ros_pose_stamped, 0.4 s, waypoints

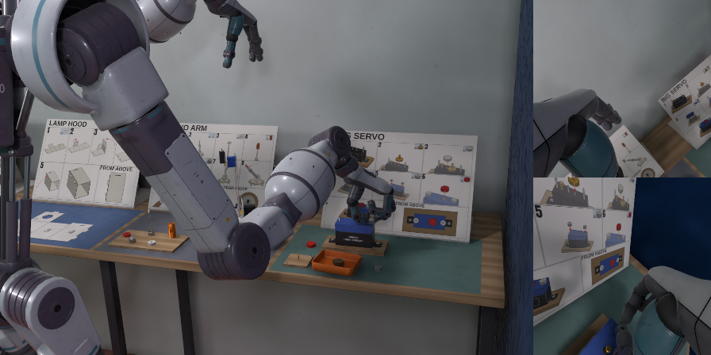R 686 -444 81, 0 2 -100, 49 -87 -2, 2, tips 23 41 133, 27 72 135, 9 54 87. L 636 -94 513, 0 0 -100, -100 0 0, 119, tips 21 14 152, 30 -130 154, 6 -130 154. Base. Camera -726 -1016 704, 80 51 -31, 52 -85 -5
right_pose: {position: {x: 0.6860, y: -0.4444, z: 0.0805}, orientation: {x: -0.967, y: -0.256, z: -0.004, w: 0.012}}
right_gripper: {position: 0.0020}
right_thumb: {thumb_x: 0.0228, thumb_y: 0.0408, thumb_z: 0.1329}
right_index: {index_x: 0.0274, index_y: 0.0724, index_z: 0.1346}
right_middle: {middle_x: 0.0089, middle_y: 0.0541, middle_z: 0.0869}
left_pose: {position: {x: 0.6358, y: -0.0938, z: 0.5135}, orientation: {x: -0.707, y: 0.707, z: 0.001, w: 0.000}}
left_gripper: {position: 0.1190}
left_thumb: {thumb_x: 0.0214, thumb_y: 0.0135, thumb_z: 0.1519}
left_index: {index_x: 0.0299, index_y: -0.1296, index_z: 0.1536}
left_middle: {middle_x: 0.0058, middle_y: -0.1302, middle_z: 0.1545}
base: {forward: 0.0000, left: 0.0000, turn_left: 0.000}

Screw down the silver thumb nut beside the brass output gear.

right_pose: {position: {x: 0.6852, y: -0.4403, z: 0.0800}, orientation: {x: -0.991, y: 0.135, z: 0.004, w: 0.002}}
right_gripper: {position: 0.0000}
right_thumb: {thumb_x: 0.0258, thumb_y: 0.0447, thumb_z: 0.1319}
right_index: {index_x: 0.0272, index_y: 0.0704, index_z: 0.1338}
right_middle: {middle_x: 0.0089, middle_y: 0.0541, middle_z: 0.0872}
left_pose: {position: {x: 0.6364, y: -0.0944, z: 0.5129}, orientation: {x: -0.707, y: 0.708, z: 0.001, w: 0.000}}
base: {forward: 0.0000, left: -0.0001, turn_left: 0.000}
